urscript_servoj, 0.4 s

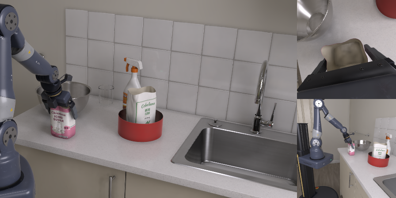R joints -44 13 116 0 24 -1, 343 277 100, 33 32 -89, 70 -71 0, 110. Torso joints 527. Camera -10 -1306 762, 40 85 -34, 91 -41 6
servoj([-0.7703, 0.2198, 2.0303, 0.0077, 0.4140, -0.0145])
rq_move(0)
set_torso([0.527])

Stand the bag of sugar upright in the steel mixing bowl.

servoj([-0.7707, 0.2220, 2.0289, 0.0060, 0.4124, -0.0132])
rq_move(70)
